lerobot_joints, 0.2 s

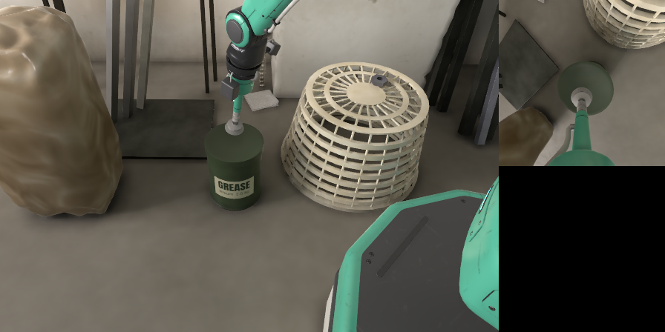R joints 1 68 11 61 -1 29 -98, 648 -14 232, 18 -2 -98, -97 -14 -18, 40. Torso joints 224. Camera 159 427 796, 49 -49 -73, -70 -71 1
{"j1.pos": 1.2, "j2.pos": 68.0, "j3.pos": 10.5, "j4.pos": 61.4, "j5.pos": -1.2, "j6.pos": 29.3, "j7.pos": -98.2, "grip.pos": 100, "t1.pos": 223.7}

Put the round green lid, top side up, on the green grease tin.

{"j1.pos": 1.1, "j2.pos": 53.4, "j3.pos": 16.6, "j4.pos": 76.2, "j5.pos": -1.8, "j6.pos": 15.3, "j7.pos": -97.4, "grip.pos": 100, "t1.pos": 223.6}
